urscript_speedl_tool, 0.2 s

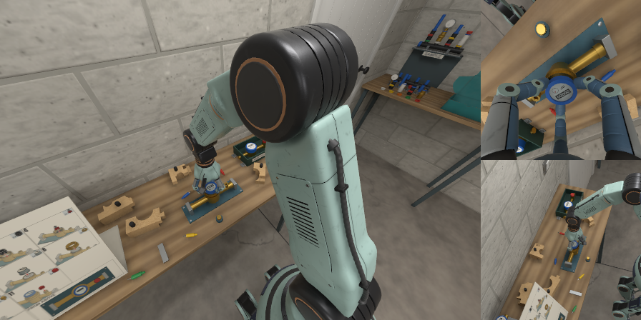R -115 564 386, -1 100 1, -85 -1 52, 42, tips 0 -28 145, 25 16 145, -26 15 145. Base. Camera 655, 0 73 69, 100 0 0

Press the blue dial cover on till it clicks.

speedl(in_tool([0.000, 0.000, -0.029, 0.00, 0.00, 0.00]), a=5)
rq_move(205)
set_thumb([0.000, 0.000, 0.000])
set_index([0.000, 0.000, 0.000])
set_middle([0.000, 0.000, 0.000])
set_base([0.000, 0.000, 0.00])
